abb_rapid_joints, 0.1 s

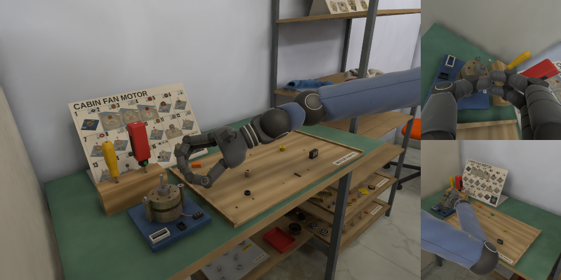R joints 37 47 -68 110 -15 -6 101, 716 26 129, 41 84 -36, 79 -13 60, 0, tips 0 -9 158, 15 6 160, -15 6 160. Torso joints 896. Base. Camera 193 267 445, 78 -50 -39, -56 -82 -7
MoveAbsJ [37.3,46.6,-68.2,110.5,-15.0,-6.0,100.7], vmax, fine, tool0;
g_MoveTo 0.0;
Set_thumb [0.0,-8.8,158.2];
Set_index [15.2,5.7,159.7];
Set_middle [-15.2,6.0,160.0];
Set_torso [895.6];
Set_base [0.0,0.0,0.0];

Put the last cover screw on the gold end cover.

MoveAbsJ [42.6,46.5,-69.0,111.3,-25.6,-10.2,108.6], vmax, fine, tool0;
Set_thumb [0.0,-7.7,157.2];
Set_index [15.2,5.0,159.6];
Set_middle [-15.2,5.8,159.8];
Set_base [0.1,-0.1,0.0];
